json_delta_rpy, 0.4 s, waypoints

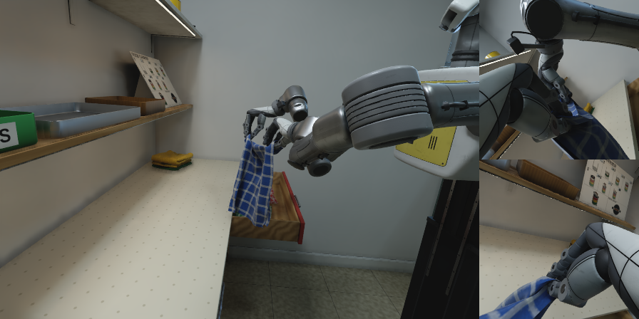R 603 -318 1130, 34 0 -94, 78 -56 28, 0, tips 16 36 134, 25 51 135, 7 53 136, -12 52 131. L 527 -169 1129, 39 -58 -72, -11 75 -66, 0, tips 17 -40 135, 26 -52 135, 7 -53 137, -11 -51 131. Base. Camera 681 741 1313, -5 -96 -26, -100 3 7

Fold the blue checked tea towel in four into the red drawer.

{"right": {"position": {"x": 0.1, "y": 0.0, "z": 0.0}, "thumb": {"thumb_x": 1.0, "thumb_y": 12.5, "thumb_z": -3.6}, "index": {"index_x": -2.0, "index_y": -6.2, "index_z": -2.9}, "middle": {"middle_x": -1.2, "middle_y": -6.0, "middle_z": -2.4}, "ring": {"ring_x": 0.0, "ring_y": -0.1, "ring_z": 0.0}}, "left": {"position": {"x": 0.0, "y": -0.1, "z": 0.1}, "thumb": {"thumb_x": 2.8, "thumb_y": -22.9, "thumb_z": -8.9}, "index": {"index_x": -4.7, "index_y": 11.7, "index_z": -5.4}, "middle": {"middle_x": -1.3, "middle_y": 8.8, "middle_z": -4.7}, "ring": {"ring_x": 0.0, "ring_y": -0.5, "ring_z": -0.3}}}
